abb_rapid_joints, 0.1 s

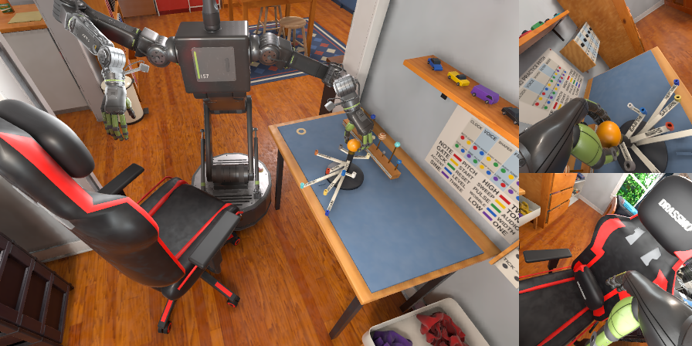R joints -1 120 8 136 83 -50 61, 380 -289 989, 0 0 -100, 100 0 0, 96, tips 15 -12 123, 21 106 124, 4 106 125, -13 107 122, -28 104 102. L joints -8 65 25 114 43 -89 47, 399 528 887, 0 1 -100, -77 -64 -1, 42, tips 16 -17 124, 23 -74 125, 5 -74 125, -10 -41 60, -21 -40 54. Torso joints 339. Base. Camera 1181 142 1604, -67 2 -74, 4 100 -1
T_ROB_R: MoveAbsJ [-0.6,120.2,8.3,136.3,83.3,-50.3,61.2], vmax, fine, tool0;
T_ROB_R: g_MoveTo 96.0;
T_ROB_R: Set_thumb [14.9,-12.1,123.1];
T_ROB_R: Set_index [21.1,105.7,124.2];
T_ROB_R: Set_middle [3.9,106.3,125.3];
T_ROB_R: Set_ring [-12.5,106.7,121.6];
T_ROB_R: Set_little [-28.1,104.4,102.2];
T_ROB_L: MoveAbsJ [-8.3,65.4,25.2,113.7,43.2,-88.9,46.8], vmax, fine, tool0;
T_ROB_L: g_MoveTo 42.4;
T_ROB_L: Set_thumb [16.0,-16.7,124.5];
T_ROB_L: Set_index [23.3,-74.3,125.1];
T_ROB_L: Set_middle [5.1,-73.9,125.4];
T_ROB_L: Set_ring [-9.7,-40.6,60.3];
T_ROB_L: Set_little [-20.9,-39.6,54.4];
Set_torso [338.7];
Set_base [0.0,0.0,0.0];

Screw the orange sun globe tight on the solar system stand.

T_ROB_R: Set_thumb [14.9,-12.0,123.1];
T_ROB_L: MoveAbsJ [-11.9,63.6,31.5,111.7,50.3,-83.1,30.5], vmax, fine, tool0;
T_ROB_L: g_MoveTo 27.5;
T_ROB_L: Set_thumb [17.4,-48.5,116.3];
T_ROB_L: Set_index [21.9,-58.7,121.4];
T_ROB_L: Set_middle [5.3,-57.1,120.1];
T_ROB_L: Set_ring [-9.7,-40.7,58.5];
T_ROB_L: Set_little [-20.6,-39.5,52.8];
